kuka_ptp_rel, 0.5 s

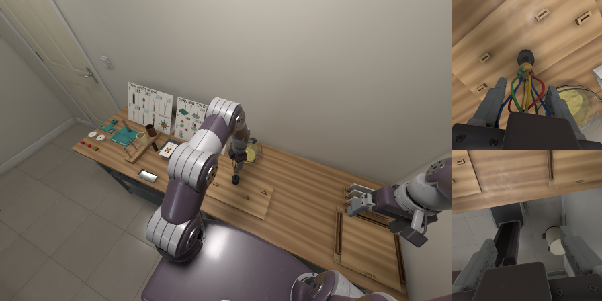R joints 21 -13 19 118 0 55 -21, 304 -281 491, 0 0 -100, 0 -100 0, 94. L joints -2 46 23 81 -3 30 138, 496 181 221, -2 3 -100, 72 70 1, 58. Torso joints 969. Base. Head 24 52. Camera 12 30 978, 56 25 -79, 41 -91 0

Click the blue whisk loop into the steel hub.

R: PTP_REL {A1 -0.05, A2 0.10, A3 -0.01, A4 -0.10, A5 -0.01, A6 0.02, A7 0.06}
L: PTP_REL {A1 -0.02, A2 1.05, A3 0.09, A4 -0.69, A5 -0.03, A6 -0.43, A7 0.06}
L: GRIP(47.9)
